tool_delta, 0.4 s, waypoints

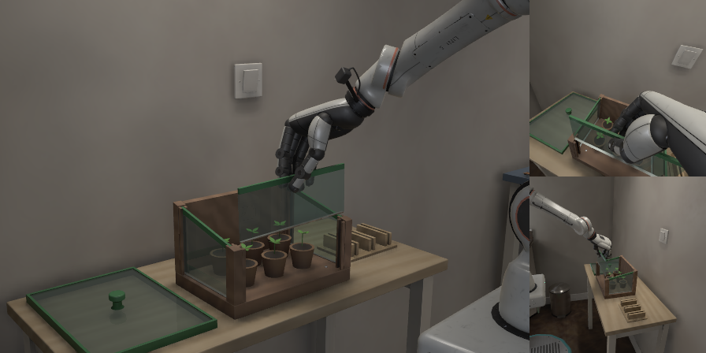R 54 322 1253, -34 91 -26, -66 -4 75, 1, tips 22 55 176, 30 77 178, 6 77 178, -18 75 173, -39 74 155. Base. Camera 575, 0 24 97, 100 0 0

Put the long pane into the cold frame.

R496500510499501500499t502514496i499490496m500498499r501498499l500499500 B500500500
